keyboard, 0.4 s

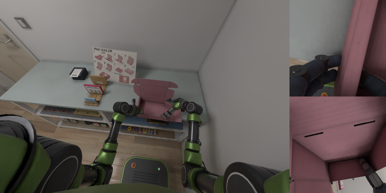R 157 726 416, -73 67 14, -26 -8 -96, 126, tips 0 -74 145, 12 93 137, -12 78 143. L -68 765 389, 1 94 33, 100 -1 0, 6, tips 0 20 143, 12 -2 144, -12 -5 144. Base. Head 7 54. Camera 1586, 0 81 58, 100 0 0

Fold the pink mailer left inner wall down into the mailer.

R> index 0 -1 1 L> f2 s1 i1 q2 j6 x6
